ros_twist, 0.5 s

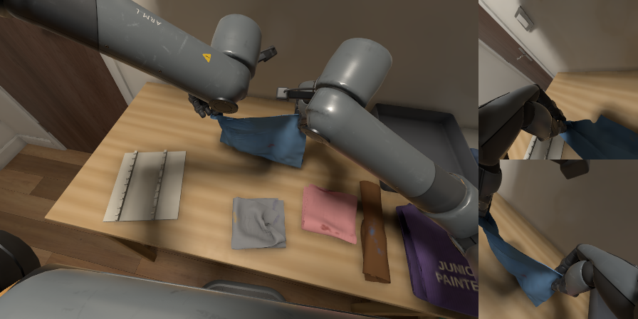R 506 -84 209, -1 0 -100, 100 5 -1, 0, tips 15 41 124, 24 54 125, 6 52 126, -13 48 121. L 523 133 210, -1 1 -100, -62 -79 0, 0, tips 17 -38 124, 24 -51 125, 6 -48 125, -13 -48 121. Base. Head 8 55. Camera 122 10 581, 57 8 -82, 14 -99 0

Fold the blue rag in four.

right_twist: {linear: {x: -0.059, y: 0.005, z: -0.045}, angular: {x: 0.01, y: 0.07, z: 0.00}}
right_gripper: {position: 0.000}
right_thumb: {thumb_x: 0.000, thumb_y: 0.000, thumb_z: 0.000}
right_index: {index_x: 0.000, index_y: 0.000, index_z: 0.000}
right_middle: {middle_x: 0.000, middle_y: 0.000, middle_z: 0.000}
right_ring: {ring_x: 0.000, ring_y: 0.000, ring_z: 0.000}
left_twist: {linear: {x: -0.058, y: 0.005, z: -0.045}, angular: {x: 0.01, y: 0.07, z: -0.10}}
left_gripper: {position: 0.000}
left_thumb: {thumb_x: 0.000, thumb_y: 0.000, thumb_z: 0.000}
left_index: {index_x: 0.000, index_y: 0.000, index_z: 0.000}
left_middle: {middle_x: 0.000, middle_y: 0.000, middle_z: 0.000}
left_ring: {ring_x: 0.000, ring_y: 0.000, ring_z: 0.000}
cmd_vel: {linear: {x: 0.000, y: 0.000}, angular: {z: 0.000}}
head: {pan: 0.00, tilt: 0.00}
